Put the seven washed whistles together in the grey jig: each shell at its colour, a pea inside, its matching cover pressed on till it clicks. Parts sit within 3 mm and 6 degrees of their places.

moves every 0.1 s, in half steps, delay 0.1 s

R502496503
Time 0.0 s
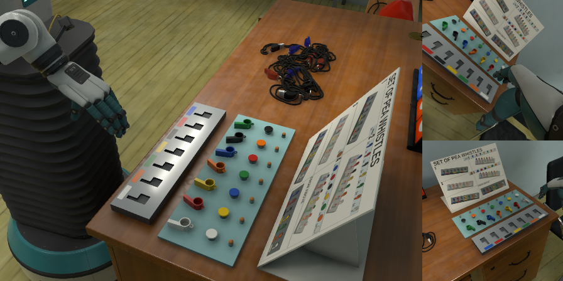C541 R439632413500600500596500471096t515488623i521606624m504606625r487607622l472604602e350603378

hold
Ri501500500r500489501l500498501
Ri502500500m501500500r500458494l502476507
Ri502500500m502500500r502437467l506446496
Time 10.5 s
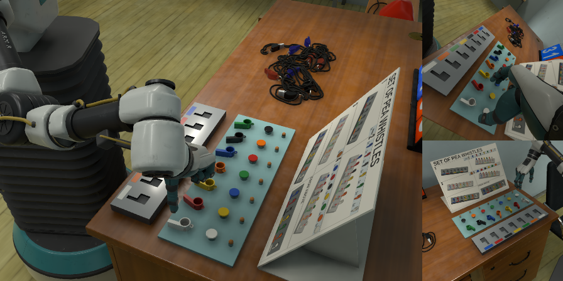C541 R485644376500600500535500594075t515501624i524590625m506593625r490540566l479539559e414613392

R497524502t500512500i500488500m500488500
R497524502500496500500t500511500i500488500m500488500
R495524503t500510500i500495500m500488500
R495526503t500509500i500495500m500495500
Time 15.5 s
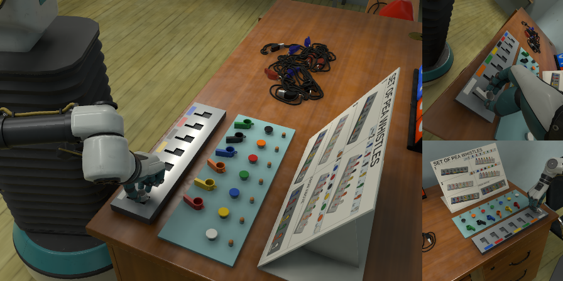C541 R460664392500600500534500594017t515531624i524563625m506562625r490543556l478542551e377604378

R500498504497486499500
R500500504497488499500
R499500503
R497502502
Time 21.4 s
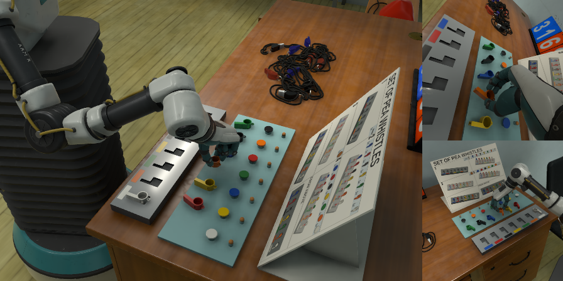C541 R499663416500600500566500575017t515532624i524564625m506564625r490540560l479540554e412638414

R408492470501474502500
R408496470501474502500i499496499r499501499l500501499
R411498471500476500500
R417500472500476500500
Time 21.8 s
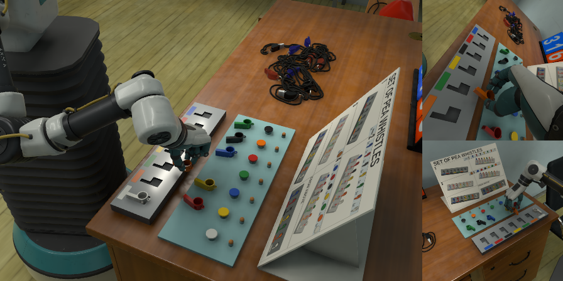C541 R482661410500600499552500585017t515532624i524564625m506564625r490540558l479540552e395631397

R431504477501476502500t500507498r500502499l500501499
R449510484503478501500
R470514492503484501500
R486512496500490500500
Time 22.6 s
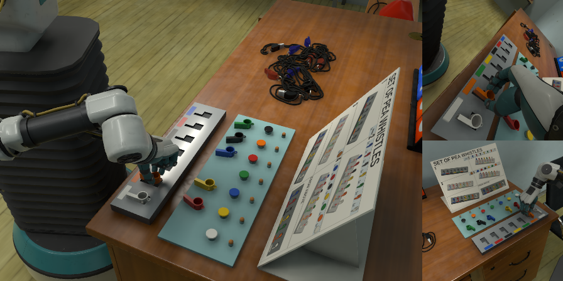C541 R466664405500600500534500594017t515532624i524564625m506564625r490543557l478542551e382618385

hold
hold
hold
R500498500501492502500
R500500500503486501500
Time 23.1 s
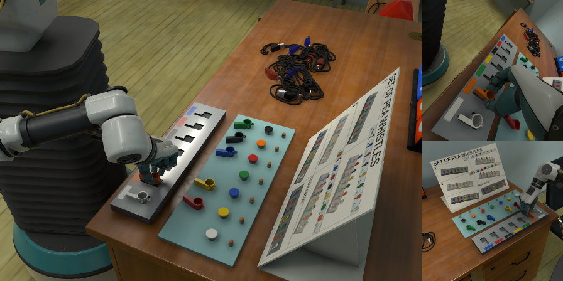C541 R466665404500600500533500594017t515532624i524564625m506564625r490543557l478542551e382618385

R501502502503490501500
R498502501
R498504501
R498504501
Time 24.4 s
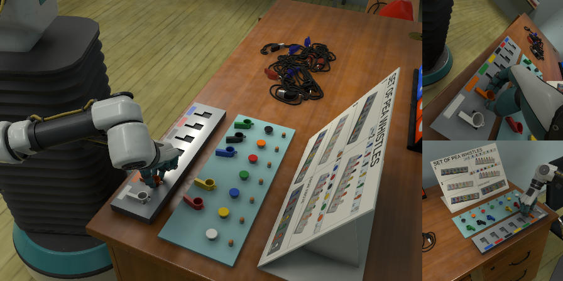C541 R466667404499600501528499596018t515531624i524565625m506564625r490543557l478542551e384622387

R500480504t500493500i500507500m500507500r500499502l500499501
R507470508t500493500i500505500m500505500r500499504l500500503
R524470525l500499504
R544480548t500498500r500497504
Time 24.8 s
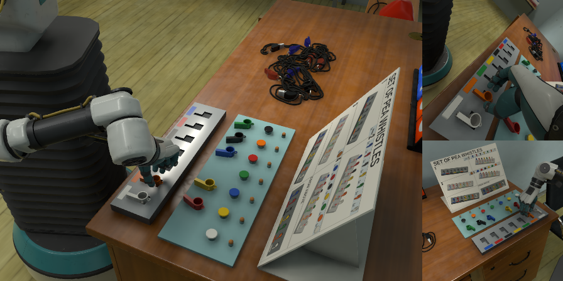C541 R467664405499600501528499596031t515525624i524571626m506570625r490542558l478541552e385621387

R564490567r500498504l501498504
R574494575
R577496580r500500502l501499503
R577496580r500500502
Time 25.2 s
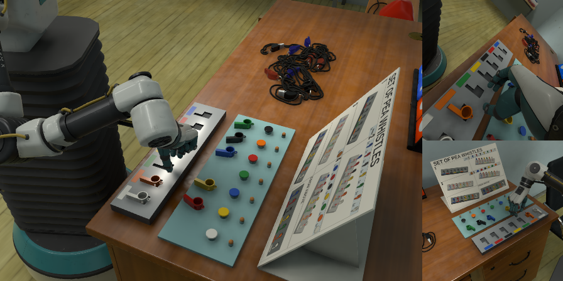C541 R478662416499600502528499596033t515523624i524571625m506571625r490539564l479539557e399633401

R576496579497500499500l500500502
R576496579r500501501l500500501
R576496579r500501501
R576496579
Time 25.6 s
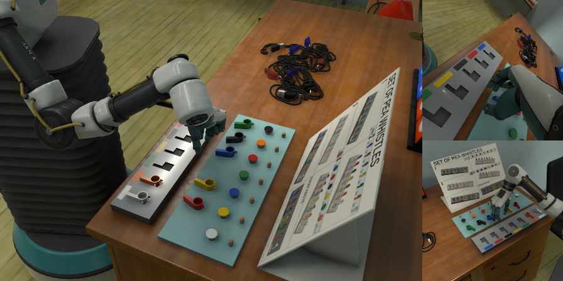C541 R494662432499600501528499596033t515523624i524571625m506571625r490539565l479539559e418639423

R576494579
R576496579
R571496574498502497500
R566498570
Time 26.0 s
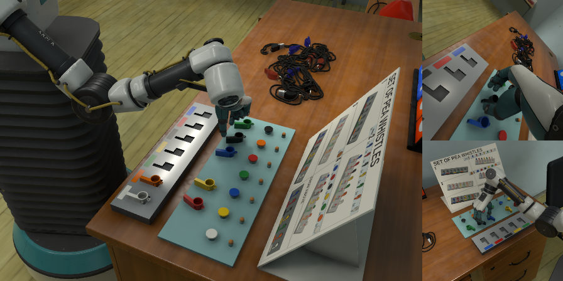C541 R510662447499600501528499596033t515523624i524571625m506571625r490540566l479539559e433634441

R551502556
R539508542
R521512525
R510510513
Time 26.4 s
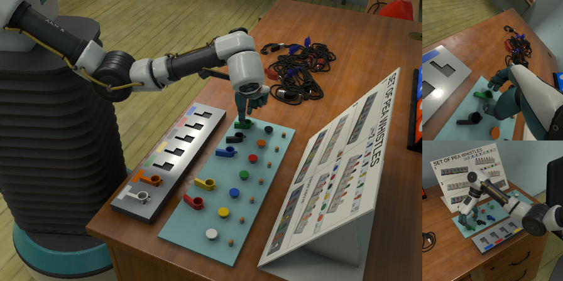C541 R522663459500600500528500596033t515523624i524571625m506571625r490540566l479539559e442626451

R503506505
hold
hold
hold
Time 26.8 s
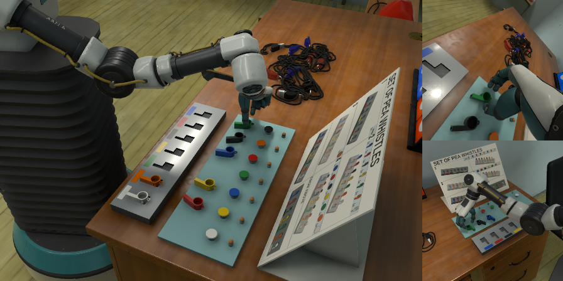C541 R523665460500600500529500596033t515523624i524571625m506571625r490540566l479539559e443625452

R498506504
R498514504
R498518504498500501500
R498514501t500506500i500494500m500495500
R498508501t500512500i500488500m500489500
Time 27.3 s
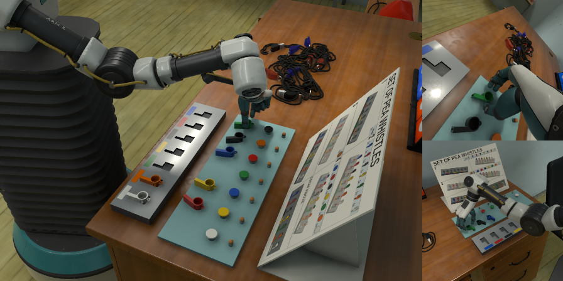C541 R523668460500600500529500596033t515523624i524571625m506571625r490540566l479539559e442625452

R498504501i500488500m500489500
Rt500503500i499498500m500499500
Rt501506498i499499499m500500499r500500497l500500498
Rt501507497l501500497
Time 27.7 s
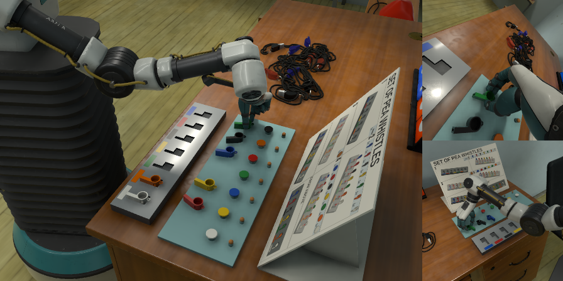C541 R523669460500600500529500596018t515529625i524562626m507563626r490540566l479539559e443625452

R498496501t501509498i499495499m500495499r500500497
R498482501r500500497l501501497
R494466497500502500500t500507499r500500497
R477454484500506500500i499495498r500500497l500500498
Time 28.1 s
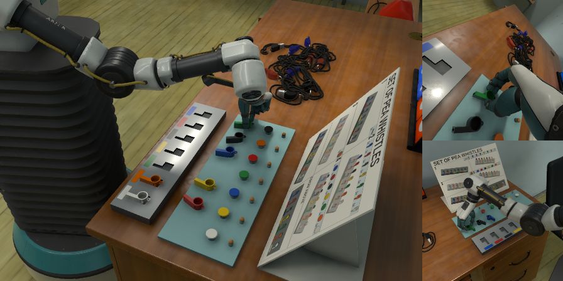C541 R523669460500600500529501596017t515531624i524563626m507563625r490540562l479539556e443625452

R456456468500510500500r500500497l500500498
R436468449500512500500
R422484437500512500500
R413494430501512502500t501509497i500496499r500501498l500501498
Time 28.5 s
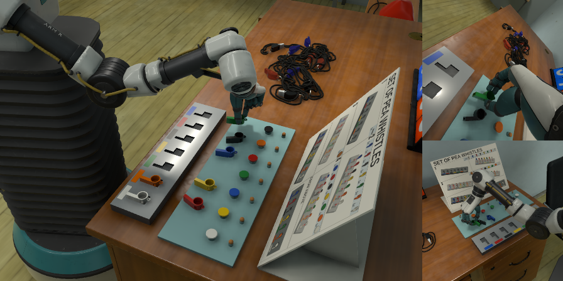C541 R516661454500600499534500594017t515530625i524563625m507563625r490540559l479540553e436632448

R413498430501512502500
R412498429501512502500
R413498430500512500500t501508498r499502499
R415498429500512500500
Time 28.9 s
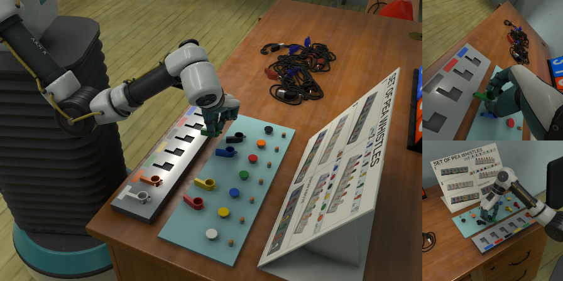C541 R499661440500600500542500591017t515531624i524563625m507563625r490541557l478541552e420642432

R416498431501512502500
R418498434501512502500
R424500440500512500500
R441506454500512500500
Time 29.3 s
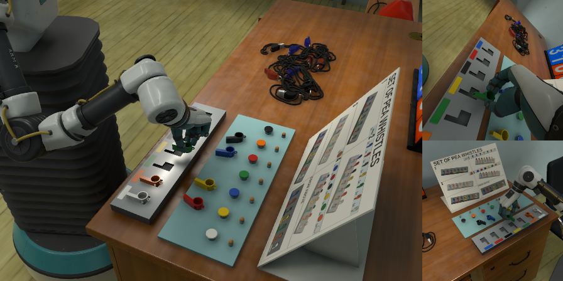C541 R482661425500600500550500587017t515531624i524563625m507563625r490542557l478541552e398639408

R456512468501510502500
R476512482501506502500
R489510493500504500500
R496506498
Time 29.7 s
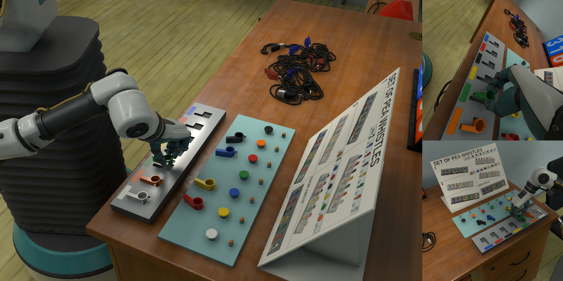C541 R472663418500600500556500583017t515531624i524563625m507563625r490542557l478541552e384629393

hold
R498500501
hold
hold
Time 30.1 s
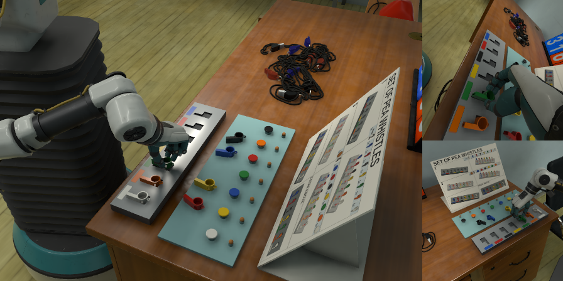C541 R472664417500600500557500582017t515531624i524563625m507563625r490542557l478541552e382629393

hold
R499498503500500496500
R498500504499498494500
R498502504
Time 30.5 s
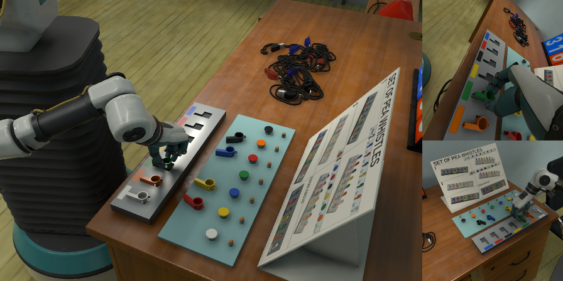C541 R472665417502600500556499583017t515531624i524563625m507563625r490542557l478541552e382629393

R499504503499500498500
R498506501
R498506501
R499504503
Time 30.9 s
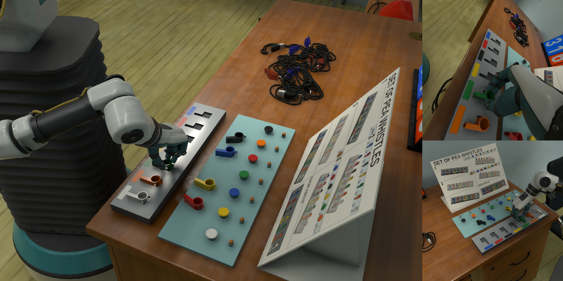C541 R472666417503600499556499583017t515531624i524563625m507563625r490542557l478541552e381629393

R499502503
R499500503
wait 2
Rt500504499i499498500m500498499
R498496501t501500500i500499500m500499500
Rt500498500i500502500m500502500
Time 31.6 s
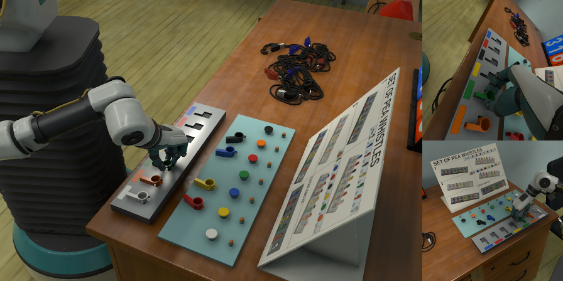C541 R472667417503600499556499583017t515531624i524563625m507563625r490542557l478541552e381630394

R499492503t500496500i500504500m500504500
R501480502t500493500i500507500m500508500r500499502l500500502
R506470499500498500500m500507500r500499504l500499503
R525472488500496500500t500497500m500504500
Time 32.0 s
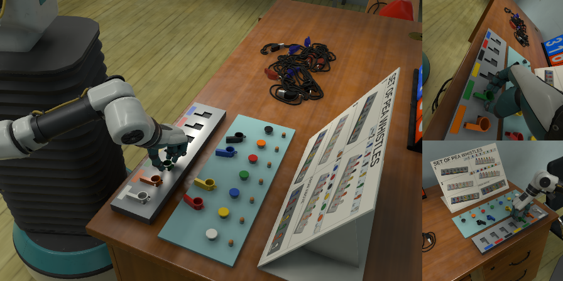C541 R472666417503600499556499583026t515526624i524567626m507567626r490542557l478541552e381629393

R548480475500494500500t500499500r501497504l501498503
R565488469501494502500i499500500r500499505l501498503
R570494466499494503500l501499503
R570496466499492503500r500501503
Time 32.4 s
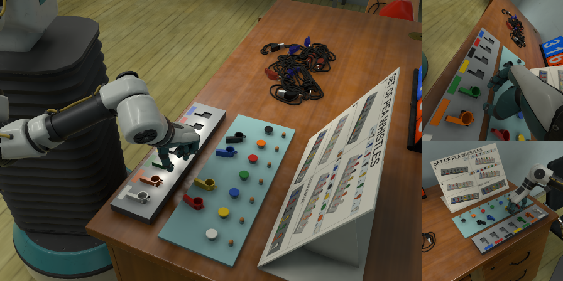C541 R480662413502600500553499585033t515523624i524571626m507571626r490539563l479539556e392631397

R564498467498492501500l500500502
R556502472498492501500r500500501
R542508480498494501500l500500501
R526510489500496500500l500501501
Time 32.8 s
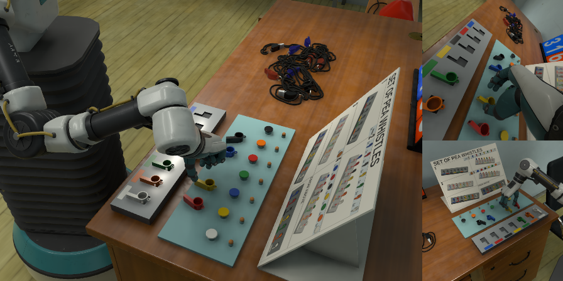C541 R493662406500600500549500587033t515523624i523570626m507571626r490540565l479538559e410632405

R511510496500498500500
R503504498
hold
hold
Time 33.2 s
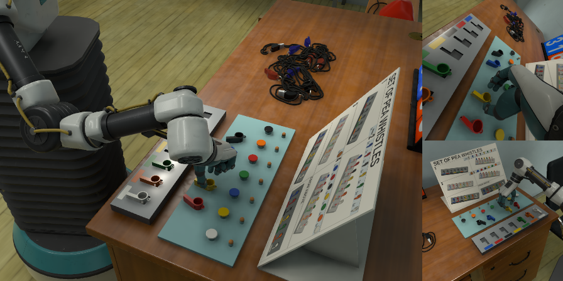C541 R497665404500600500547500588033t515523624i523570626m507571626r490540566l478539560e416631408

hold
R498506501
R498514501497498499500
R499518503
R499514503t500506500i500493500m500493500
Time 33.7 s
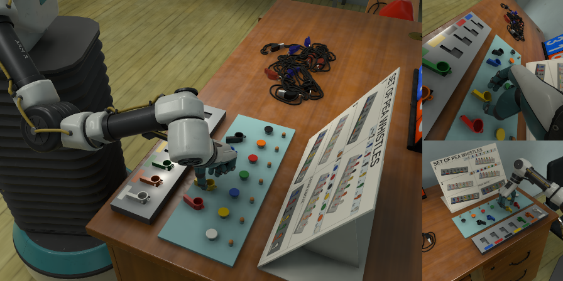C541 R497667404500600500546500589033t515523624i523570626m507571626r490540566l478539560e416631409

R498508501t500512500i500488500m500487500
R497502502t500512500i500491500
Rt500504499i500497499m499498499l501500499
Rt501507497i499497498m499499498r500500497l501500497
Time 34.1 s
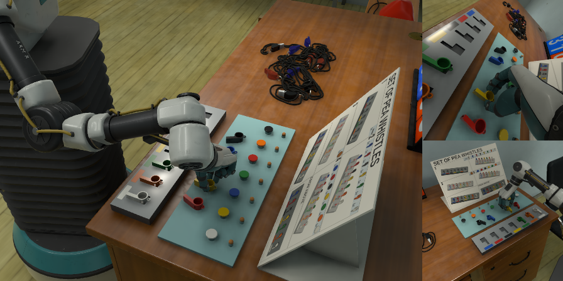C541 R498669404500600499546501589018t515529625i524563626m507562626r490540566l478539560e416632410

R498498501
R498494501t501509498i499494499m500496499r500500497l501500497
R498480504r500500497l501500498
R495466507l500500498
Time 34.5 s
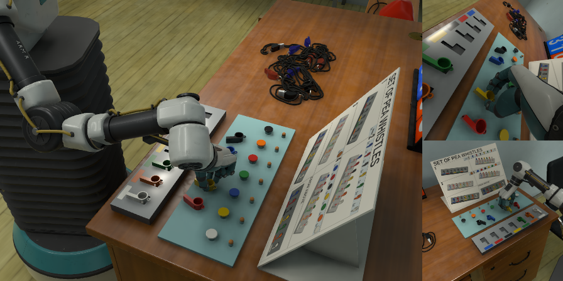C541 R497669404500600499546501589017t515531624i524563625m506563625r490540563l479539557e416632410

R482456524500496500500r500500497l500500498
R465456543500492500500
R449470564501490502500r500501497l500501498
R440484576501490502500
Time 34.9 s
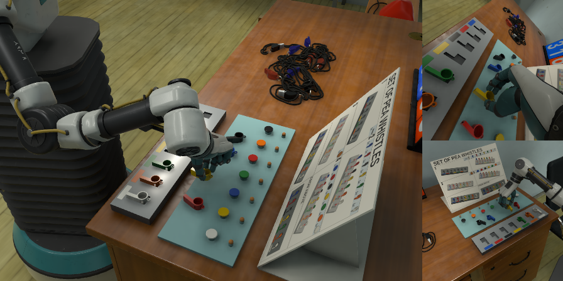C541 R494662408500600499544501590017t515530624i524563626m506562625r490540560l479539554e413632408

R439494582503492501500
R443498577502492499500r499501499l500501499
R453506562500492500500
R464512546501492502500
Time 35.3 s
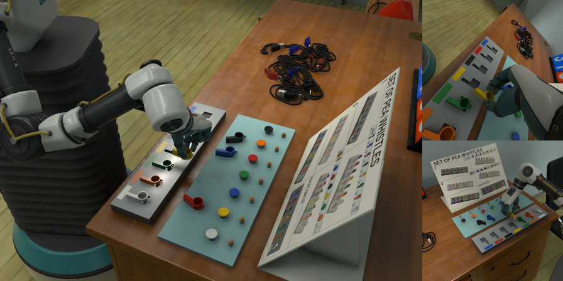C541 R483661423500600499538500592017t515530624i524563626m506562625r490541558l478541553e402638408

R479514528501494502500r500502499
R490512515
R495506507500498500500
R498502504
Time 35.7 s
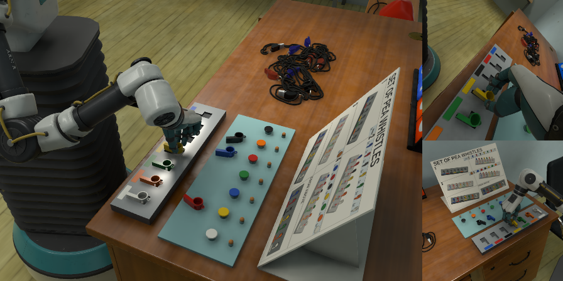C541 R478664430500600499534501594017t515530624i524563626m506562625r490543557l478541552e398642411

hold
R498500501
hold
hold
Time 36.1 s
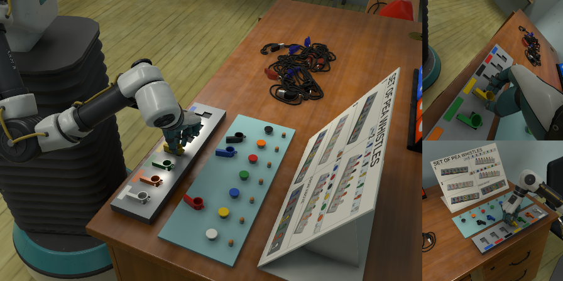C541 R478664430500600500534500594017t515530624i524563626m506562625r490543557l478541552e398642412

R499496503
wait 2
R499496503502492503500
R500496504506486506500
R500498504
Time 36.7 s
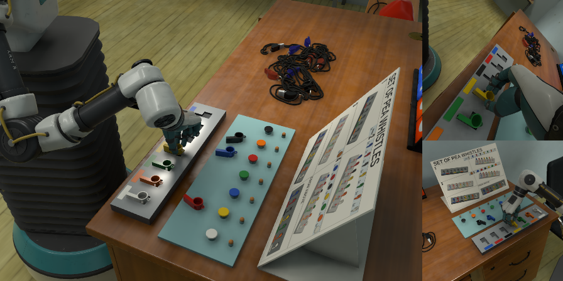C541 R478665430499600500532500595017t515530624i524563626m506562625r490543557l478541552e399642412

R499502503501496502500
R498504501
R498504501
R498504501
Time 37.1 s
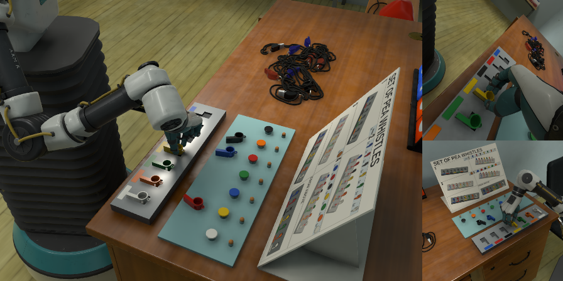C541 R478665430497600502528499596017t515530624i524563626m506562625r490543557l478541552e401642413

R499502503
R499500503
hold
hold
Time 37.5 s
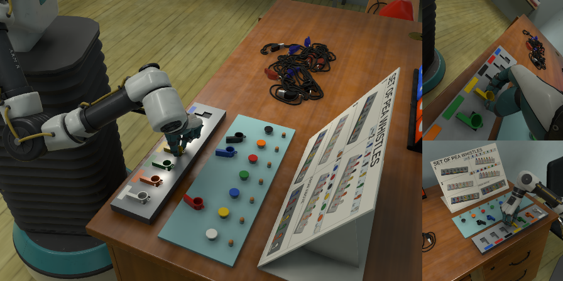C541 R478667430497600502528499596017t515530624i524563626m506562625r490543557l478541552e401642414

Rt500506498i499495498m500498499
Rt500502500i500498500m500499500
R499494503t500499500i500501500m500501500
R499490503t500497500i500504500m500504500
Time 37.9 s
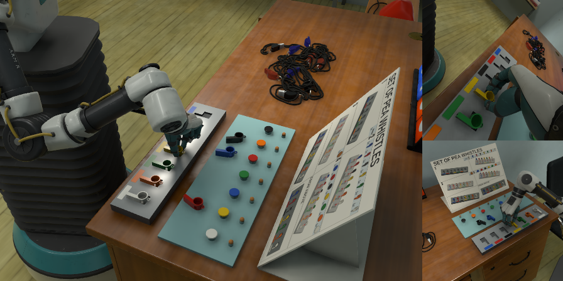C541 R478667430497600502528499596018t514529624i524563626m506562626r490543557l478541552e401642414

R502480503t500495500i500506500m500505500
R507470505500498500500t501493500i500509500m500508500r500499502l500500502
R531472514499496498500t501496500i500506500r500497504l500500503
R556482525499494498500i500502500m500503500r500498506l500499504
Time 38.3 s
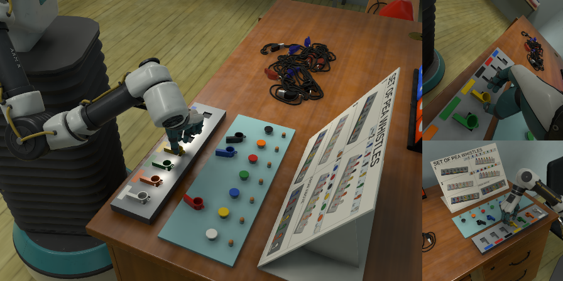C541 R479663431497600502527499596031t515523624i524570626m506569626r490542558l478541553e403641413

R574490536499492498500r500499504l501498505
R582494538497490499500
R585496539497490499500i500500499r500500502l501499503
R584496537499492498500r500500502
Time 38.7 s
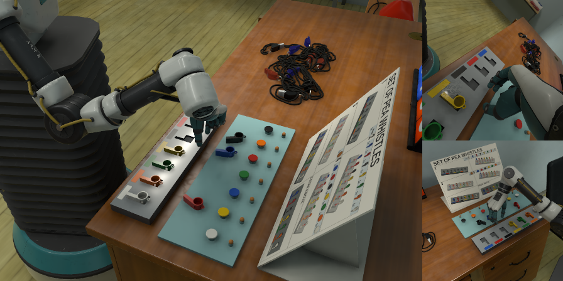C541 R495662437498600501521499598033t515523624i524571626m506571626r490540563l479539558e419640427

R580496534498492497500r500500502
R575496533498492497500r500500502
R561502529498492497500
R548508523498492497500
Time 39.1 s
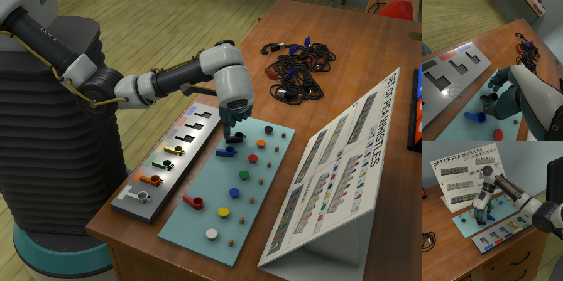C541 R511662444498600501515500599033t515523624i524571625m506571626r490540565l479539559e436631438

R529512513
R514510508498496497500
hold
hold
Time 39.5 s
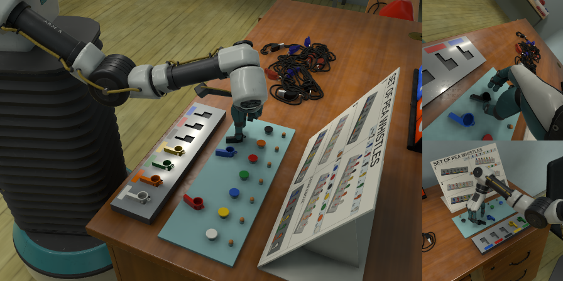C541 R517665446500600500511500599033t515523624i524571625m506571626r490540566l479539559e442624442

hold
hold
R498506501
R498516501
R498520501501500502500
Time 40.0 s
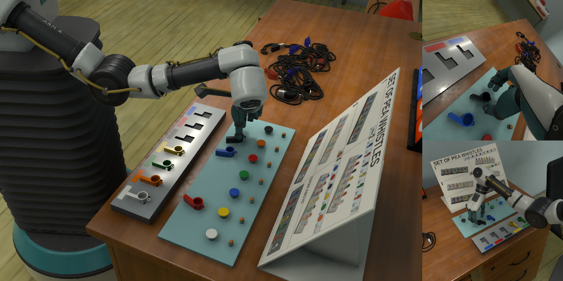C541 R517665446500600500511500599033t515523624i524571625m506571626r490540566l479539559e442625442

R498516504t500506500i500495500m500493500
R499508503t500512500i500489500m500488500
R497504502i500489500
Rt500504500i500495500
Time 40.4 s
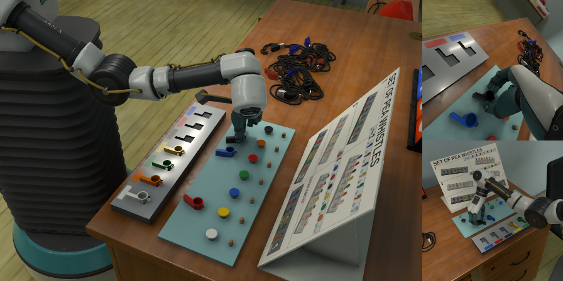C541 R517669446499600500511500599022t515528624i524566625m506565626r490540566l479539559e442624443

Rt500502499i499500500m500498499
R498498501t501507497i499498499m500497498r500500498l500500498
R498496501t501509497r500500497
R497482502500502500500t501510498i500496499m500495498l501500497
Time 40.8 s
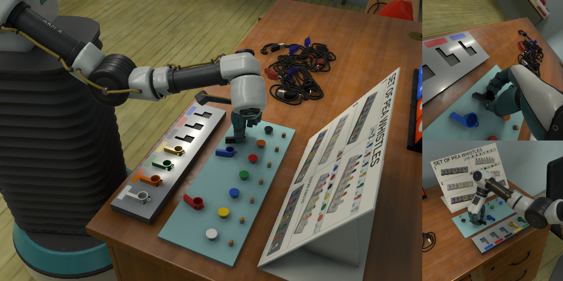C541 R517669446499600500511500599018t515529625i524563626m506562626r490540565l479539559e442624442

R492466502499506498500t500509498r500500497
R474456499499514498500t500508498i499495499r500500497l501501497
R451456496500524500500
R427468494500528500500r500500497l500500498
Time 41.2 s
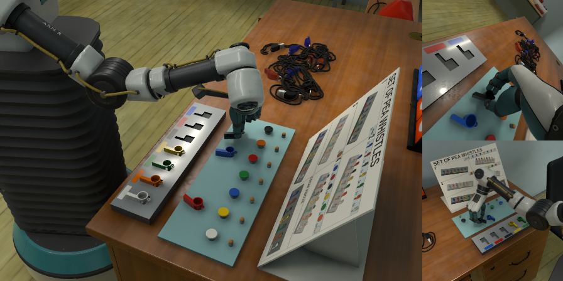C541 R515664446500600500516500599017t515531624i524563626m507562626r490540561l479539556e439628442

R410482492500530500500l500500498
R401494493501530502500
R399498494501530502500r500501498l500501498
R414504495501530502500
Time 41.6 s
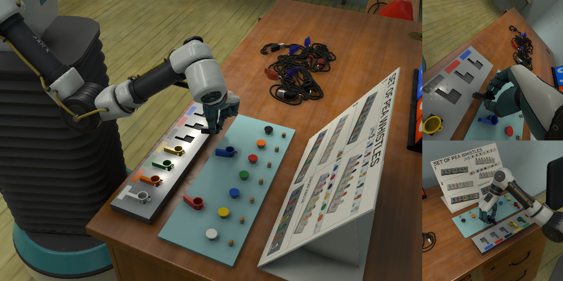C541 R499660444500600499536500593017t515530624i524563626m507561626r490540559l479540553e422642436

R432510495501530502500
R457514497501524502500r499501499l500501499
R477514500500516500500
R491508501500508500500
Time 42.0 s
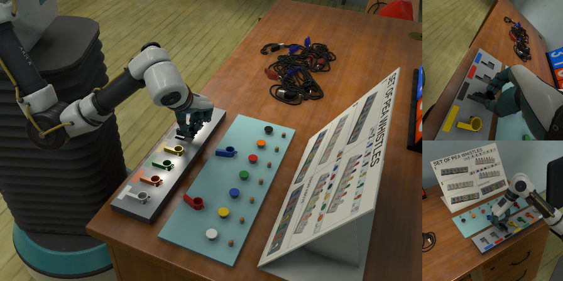C541 R485663443500600500554500584017t515530624i524563626m507561626r490541557l478541552e404649430

R497504502
hold
R497500502
hold
